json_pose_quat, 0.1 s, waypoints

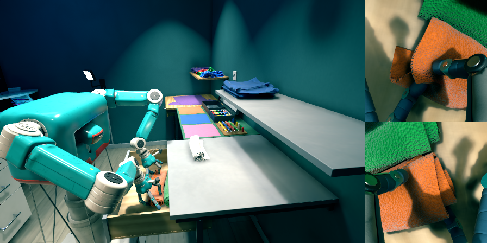R 393 -48 646, 41 10 -91, -78 -47 -41, 57, tips 0 -35 123, 91 0 113, 0 35 123, -95 0 110. L 371 155 645, 41 -1 -91, 87 -30 39, 13, tips 0 19 118, 91 0 113, 0 -8 113, -89 0 114. Base. Camera 580 -790 1298, -4 94 -33, 100 3 -3
{"right": {"position": [0.393, -0.048, 0.646], "rotation": [0.151, -0.843, 0.492, -0.155], "gripper": 0.057, "thumb": [0.000, -0.035, 0.123], "index": [0.091, 0.000, 0.113], "middle": [0.000, 0.035, 0.123], "ring": [-0.095, 0.000, 0.110]}, "left": {"position": [0.371, 0.155, 0.645], "rotation": [0.129, 0.788, 0.579, 0.163], "gripper": 0.013, "thumb": [0.000, 0.019, 0.118], "index": [0.091, 0.000, 0.113], "middle": [0.000, -0.008, 0.113], "ring": [-0.089, 0.000, 0.114]}, "base": [0.000, 0.000, 0.000]}

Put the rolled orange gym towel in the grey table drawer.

{"right": {"position": [0.392, -0.049, 0.647], "rotation": [0.149, -0.841, 0.496, -0.154], "index": [0.094, 0.000, 0.110], "ring": [-0.096, 0.000, 0.109]}, "left": {"position": [0.371, 0.155, 0.644], "rotation": [0.130, 0.786, 0.582, 0.164], "gripper": 0.022, "thumb": [0.000, 0.022, 0.121], "index": [0.085, 0.000, 0.117], "middle": [0.000, -0.014, 0.120], "ring": [-0.082, 0.000, 0.119]}}
